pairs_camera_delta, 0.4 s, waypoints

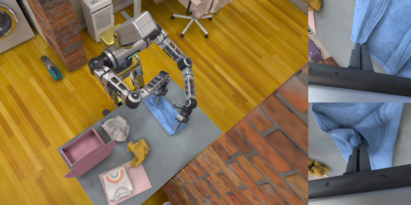R 28 -10 1675, -15 77 62, 71 -36 61, 3. L 143 176 1608, -44 81 37, 52 -11 85, 2. Base. Camera 1546, 8 -42 -90

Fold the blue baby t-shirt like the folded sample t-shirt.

R: position x=-9 y=+3 z=+1 rotation rx=-1.1 ry=-1.0 rz=+0.4 grip=-1 | L: position x=+3 y=-1 z=+2 rotation rx=+0.0 ry=-0.1 rz=+0.0 grip=-2 | base forward=+0 left=+0 turn_left=+0.0
